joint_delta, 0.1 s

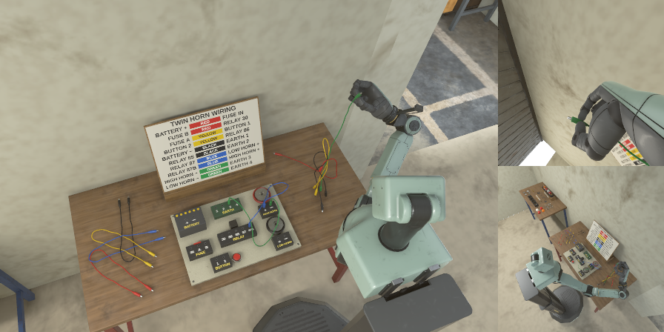R joints 48 41 87 121 -86 43, 554 -223 599, -16 92 37, 97 7 25, 0, tips 23 43 129, 26 65 131, 8 54 76, -14 51 68. Torso joints 676. Base. Camera -202 447 1574, 52 -21 -83, -34 -94 3

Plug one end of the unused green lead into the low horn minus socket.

R504531524498528553500t501510495i501491495m500500501r500500500
